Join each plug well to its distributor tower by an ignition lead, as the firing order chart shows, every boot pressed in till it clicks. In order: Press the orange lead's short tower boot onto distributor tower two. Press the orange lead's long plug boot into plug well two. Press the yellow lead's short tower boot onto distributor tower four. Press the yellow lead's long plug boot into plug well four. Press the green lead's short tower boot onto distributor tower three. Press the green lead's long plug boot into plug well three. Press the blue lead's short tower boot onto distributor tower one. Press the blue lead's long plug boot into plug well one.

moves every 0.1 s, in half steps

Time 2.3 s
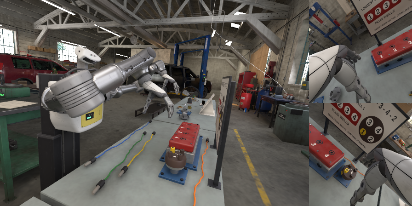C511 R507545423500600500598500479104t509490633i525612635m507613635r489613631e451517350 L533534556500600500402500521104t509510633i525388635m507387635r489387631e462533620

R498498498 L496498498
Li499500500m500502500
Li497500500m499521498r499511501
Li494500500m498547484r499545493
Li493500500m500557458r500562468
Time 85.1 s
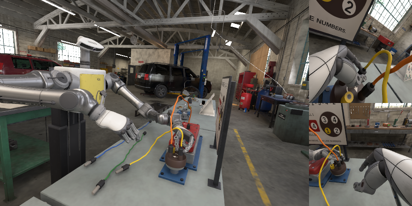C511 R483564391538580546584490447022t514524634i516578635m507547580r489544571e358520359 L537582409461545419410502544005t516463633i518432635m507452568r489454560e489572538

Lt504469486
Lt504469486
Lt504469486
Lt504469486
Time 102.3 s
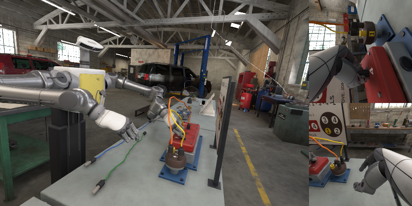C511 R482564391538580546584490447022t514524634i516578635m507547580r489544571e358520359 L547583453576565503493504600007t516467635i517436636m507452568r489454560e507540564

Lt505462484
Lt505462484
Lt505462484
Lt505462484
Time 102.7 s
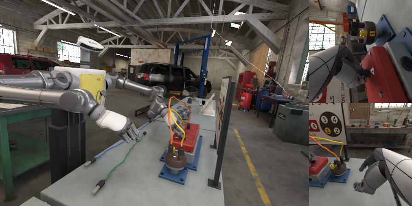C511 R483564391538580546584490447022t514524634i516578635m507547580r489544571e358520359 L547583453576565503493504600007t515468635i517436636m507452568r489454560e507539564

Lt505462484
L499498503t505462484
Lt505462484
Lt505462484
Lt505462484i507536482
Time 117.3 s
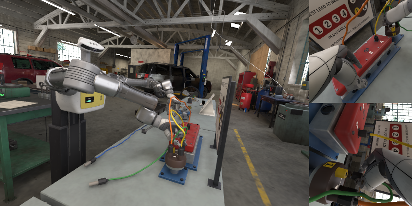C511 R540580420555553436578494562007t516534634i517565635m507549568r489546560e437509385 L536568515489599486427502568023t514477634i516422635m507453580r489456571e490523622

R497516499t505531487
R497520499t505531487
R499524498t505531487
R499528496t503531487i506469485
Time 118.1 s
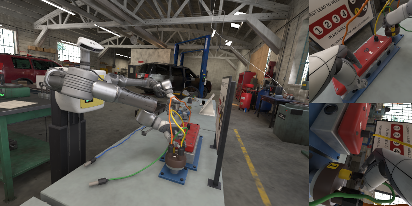C511 R540583420555552435578494562008t516533634i517564635m507549568r489546560e436515384 L536568515490599486427502568023t514477634i516422635m507453580r489456571e490523622

R498538501503498501500t503532487e470614478
R501502497500500500500t504532487e503498503
R499496496501500502500t504532487
Rt504532487
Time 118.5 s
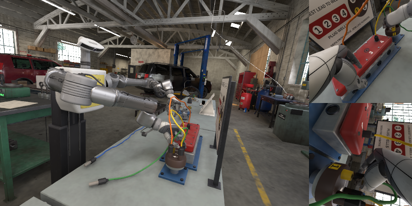C511 R540584420555553436578494562008t516533634i517564635m507549568r489546560e435519383 L537569514489598486427501568023t514477634i516422635m507453580r489456571e490523622

Rt503532487
Rt503532487
Rt504532487
R497498499t503532487
Rt504532487
Rt504532487
Rt504532487
Rt504532487
Rt504532487
Rt504532487
Rt504532487
Rt504532487
Rt502520494i503481493
R497496497t500503499i500497499
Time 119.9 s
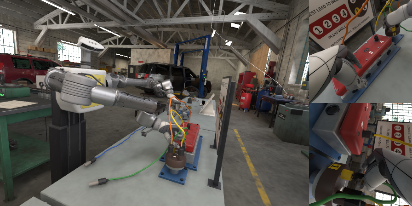C511 R540584420555553436578494562008t516533634i518565635m507549568r489546560e435519383 L536568515489599486427502568023t514477634i516422635m507453580r489456571e490522622

R496496495t500499500i500501500
hold
Rt500499500
Rt500499500i500500499
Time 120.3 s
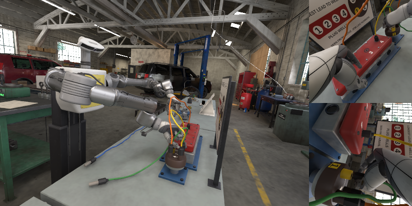C511 R540584420555553436578494562011t515531634i518568635m507549568r489546560e435519383 L536568515489598486427502568023t514477634i516422635m507453580r489456571e490522622

Rt500496500i500503500
Rt499493500i499508500m500501503r500498504
Ri499510500m500499506r500497507
Ri499506500m500500506r500498508
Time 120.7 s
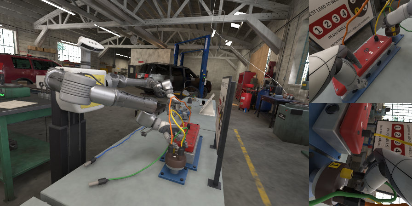C511 R540584419555553436578494562022t514525634i517577635m507548572r489544566e434519382 L536568514489599486427502568023t514477634i516422635m507453580r489456571e490523622

Rm500500506r500499506 L497498499
Rm500499506r500500504
Rm500500502
Rm500500502
Rm500500502
Rm500500502
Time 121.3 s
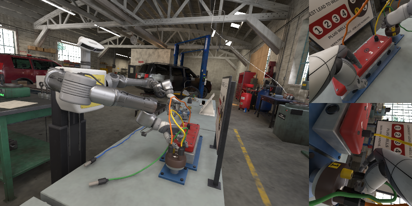C511 R540584419555553436578494562023t514524634i516578635m507548579r489543571e435519382 L536568514489599486427502568023t514477634i516422635m507453580r489456571e490523622

R495494504m500499501
R486488514 L499498503
R476480527502502499500 L499498507
R465472546503508501500 L499498507501500502500
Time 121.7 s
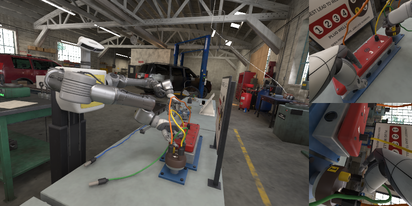C511 R537581424554554435579494561022t514524634i516578635m507547580r489543571e434518382 L536568515489599487427501568023t514477634i516422635m507453580r489456571e489522623

R456466563504516500500e532468530 L499498507
R446468571507526501500e546470546 L501498508
R441476567507532501500 L502498510500498500500
R438484549507536501500 L501498508501498502500
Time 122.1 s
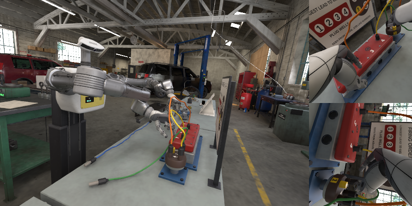C511 R525575437541557429589491545022t514524634i516578635m507547580r489543571e442513390 L537568517488598487427500568023t514477634i516422635m507453580r489456571e489522623

R435490530509538501500e535502540 L499496507
R431494515509540501500e534484542 L499496507
R427500506506540500500e529464540 L499498509501500502500
R425502500506538500500e528464543 L500498511501498502500
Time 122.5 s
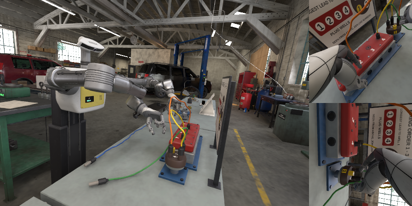C511 R509575440521562424598489518022t514524634i516578635m507547580r489543571e448509397 L537568519487598487426499568023t514477634i516422635m507453580r489456571e488521624

R424506494505540502500e524466538 L502498510
R423508485505540502500e518468534 L501496508501500502500
R419516481506540500500e514474529 L499500509501500502500
R420520478506540500500e513474527 L499496509
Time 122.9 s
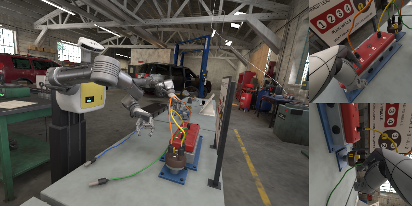C511 R492578437499566425599489489022t514524634i516578635m507547580r489543571e451502404 L538568522486598487426498567023t514477634i516422635m507453580r489456571e487520625

R419522474505540502500e513468532 L499496509501498502500
R417526471505540502500e510474524 L499498509
R418530468505540502500e507478519 L501498508
R420534461505540502500e505478517 L501498508
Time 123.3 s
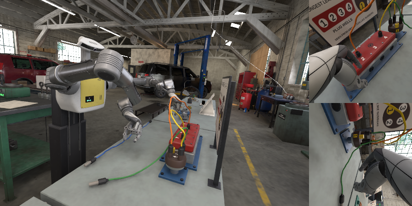C511 R474585430478569431592491462022t514524634i516578635m507547580r489543571e453496409 L539568524485598487425497567023t514477634i516422635m507453580r489456571e486519626

R424534455505540502500e501478514 L500498506501500502500
R429534451505540502500e499480507 L500496506
R435532444505540502500e489494483 L500496506
R445530433507540501500e473510453 L499498507
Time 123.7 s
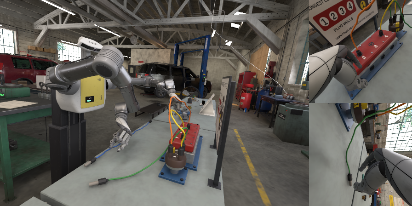C511 R459592420459571442577493437022t514524634i516578635m507547580r489543571e452493409 L539568526484598487425496567023t514477634i516422635m507453580r489456571e485518627

R460526421507538501500e460514432 L498498505501498502500
R477520410507538501500 L500498504
R493516406505536502500 L500498504
R504514412505530502500 L499498507
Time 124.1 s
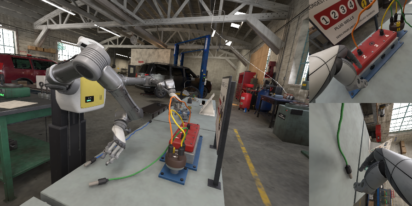C511 R455597401444572459557498418022t514524634i516578635m507547580r489543571e442495394 L540568527483598488425495566023t514477634i516422635m507453580r489456571e485518628

R507512426504526500500 L499496507
R504514447502520499500 L500498506501500502500
R501518465500514500500e488528481 L500498504
R501518482500508500500e495530487 L500498504
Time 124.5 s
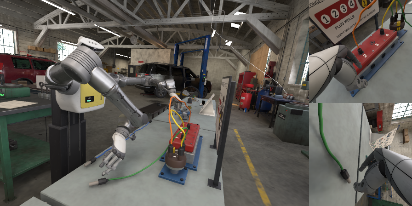C511 R456601391439573469545500411022t514524634i516578635m507547580r489543571e436498387 L540568528482598488425494566023t514477634i516422635m507453580r489456571e484517628

R499516492
hold
L496498501
hold
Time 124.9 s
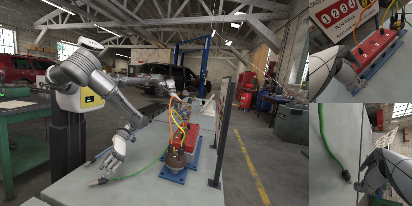C511 R456602390439573469545500411022t514524634i516578635m507547580r489543571e436501386 L540568529482598488425494566023t514477634i516422635m507453580r489456571e484517629

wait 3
R498500501
hold
hold
R498516501
R499532503501502497500
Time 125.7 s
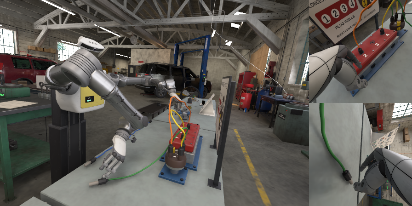C511 R456604391439573469545500411022t514524634i516578635m507547580r489543571e437502386 L540568529482598488425494566023t514477634i516422635m507453580r489456571e484517629

R498538501
R498536501
R498530501
R497522499
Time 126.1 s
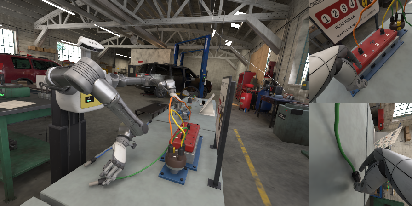C511 R457612391439573470544500410022t514524634i516578635m507547580r489543571e439508387 L540568529482598488425494566023t514477634i516422635m507453580r489456571e484517629

R497512499
hold
hold
hold
Rt500502501i500497500
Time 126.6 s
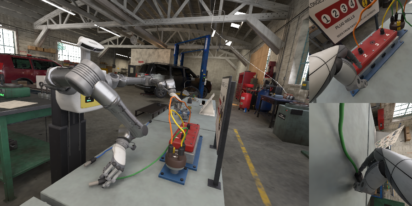C511 R457613391439574470544500410022t514524634i516577635m507547580r489543571e439509387 L540568529482598488425494566023t514477634i516422635m507453580r489456571e484517629

Rt501504501i500496500
Ri500495500
Rt501505500i500495500
Rt501505500i500495500
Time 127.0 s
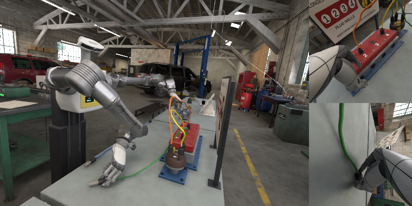C511 R457613391439574470544500410014t515529634i517572635m507547580r489543571e439509387 L540568529482598488425494566023t514477634i516422635m507453580r489456571e484517629

Rt501505500i500495500
Rt501505500i500495500
Rt501505500i500495500
Rt501506498i501493498
Rt502519493i503481493m500500497r500500498
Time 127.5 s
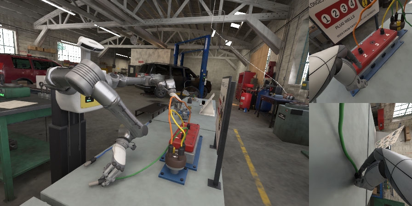C511 R457613391439574470544500410008t516533635i516568636m507547580r489543571e439509387 L540568529482598488425494566023t514477634i516422635m507453580r489456571e484517629

Rt503530488i505471487r500500497
Rt504532486i506470486m500500496r500500497
Rt503532486i505469485m500500497r500500497
Rt503530487m500500497r500500497
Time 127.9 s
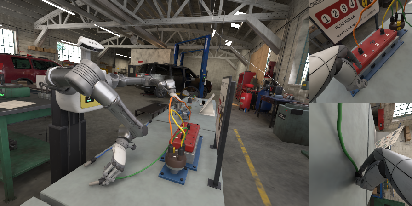C511 R457613391439574470544500410002t517538633i517564635m507547575r489544567e439509387 L540568529482598488425494566023t514477634i516422635m507453580r489456571e484517629

Rt503529488m500500497r500500497
Rt503528488m500500497r500501497
Rt502528487i505472486m500500497r500501497
Rt502528487m500500497r500501497
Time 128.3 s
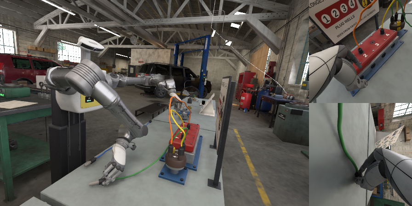C511 R457613391439574470544500410001t517538633i518563634m507547571r489544563e439509387 L540568529482598488425494566023t514477634i516422635m507453580r489456571e484517629

R497490499t502528488m500500497r500501498
R498476501t502527488m500501498
R508458510501498493500t502528488m500501498r500502499
R520444522504500483500t502528488m500501499
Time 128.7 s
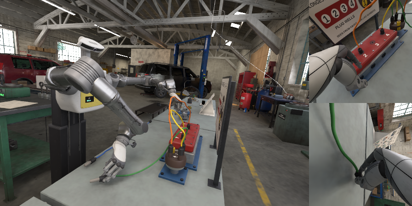C511 R458609392441575470545499411001t517539633i518564635m507548568r489546561e438505387 L540568529482598488425494566023t514477634i516422635m507453580r489456571e484517629

R537442539507502475500t502528488
R554448554507504469500t502528488
R566456562508504467500t502528488
R570460567508506467500t503528488
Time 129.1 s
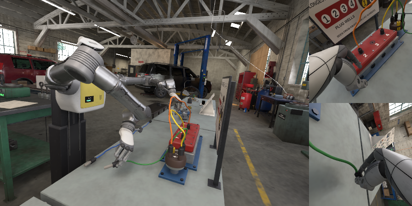C511 R469598403458587475542495410001t517539633i518564635m507548568r489547560e438497389 L540568529482598488425494566023t514477634i516422635m507453580r489456571e484517629

R571462569507506465500t503528488
R568462568507506465500t503528488
R566460568509506464500t503528488
R562458570509506464500t503528488
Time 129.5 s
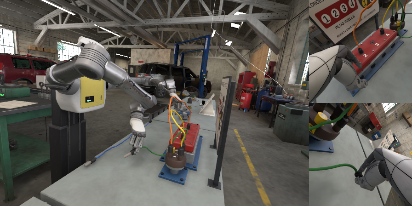C511 R486590419481597482536490407001t517538633i518564635m507548568r489547560e443494395 L540568529482598488425494566023t514477634i516422635m507453580r489456571e484517629

R562456570507508465500t503528488
R560456569507508465500t503528488i504471486
R560460571509508464500t503528488
R562458570509508464500t503528488
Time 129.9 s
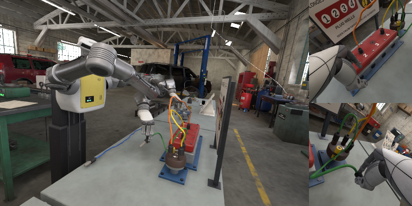C511 R501581435506599489527488405001t517538633i518563635m507548568r489547560e448492404 L540568529482598488425494566023t514477634i516422635m507453580r489456571e484517629

R564460569509510464500t503528488
R564462569509510464500t503528488
R567468566507510465500t503528488
R571470564507510465500t503528488
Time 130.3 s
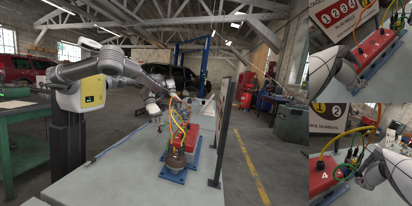C511 R517573450531595494517488402001t517538633i518563635m507548568r489547560e455491415 L540568529482598488425494566023t514477634i516422635m507453580r489456571e484517629

R575474563507510465500t503528488
R576478562509510464500t503528488
R578484561510510466500t503528488
R579488557508512467500t503528488
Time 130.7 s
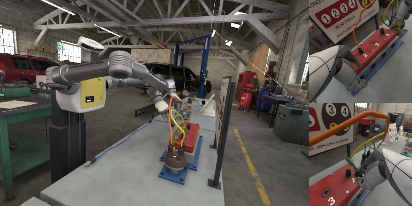C511 R535568465553585496506492401001t517538633i518563635m507548568r489547560e461495429 L540568529482598488425494566023t514477634i516422635m507453580r489456571e484517629

R574492550509512468500t503528488
R565496543507510469500t503528488
R551500531507508474500t503528488
R539506521504508479500t503528488
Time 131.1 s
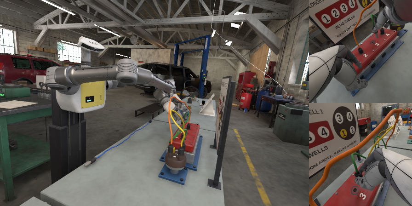C511 R550567475569572495496497400001t517538633i518563635m507548568r489547560e465501443 L540568529482598488425494566023t514477634i516422635m507453580r489456571e484517629

R528512510504506483500t504528488
R516514502t504528488
R506508498t504528488
R499502498t504528488
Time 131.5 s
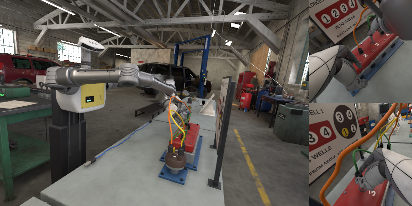C511 R555570477574568495493500400001t517538633i518563635m507548568r489547560e466505447 L540568529482598488425494566023t514477634i516422635m507453580r489456571e484517629

R497498499499500498500t504528488
Rt504528488
Rt504528488
R497498497t504528488
